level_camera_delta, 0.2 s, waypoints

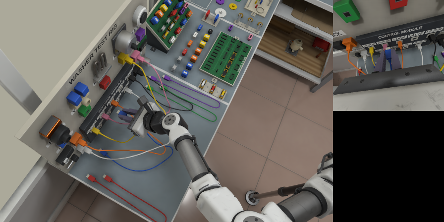R -69 888 357, -72 58 38, 46 0 89, 16. Camera 1095, 8 92 39, 100 -9 0

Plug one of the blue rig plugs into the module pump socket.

R481536524500500500484
